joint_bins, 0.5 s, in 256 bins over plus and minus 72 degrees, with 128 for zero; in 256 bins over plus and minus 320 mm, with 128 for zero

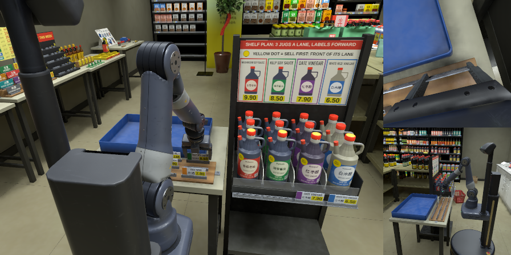R joints 14 21 114 12 24 -23, 454 -80 45, 37 -1 -93, -2 -100 0, 95. Torso joints 407. Base. Camera -480 -220 642, 89 16 -44, 16 -99 -2

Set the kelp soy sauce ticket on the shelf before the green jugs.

131 114 126 124 144 130 213 128 128 128 128
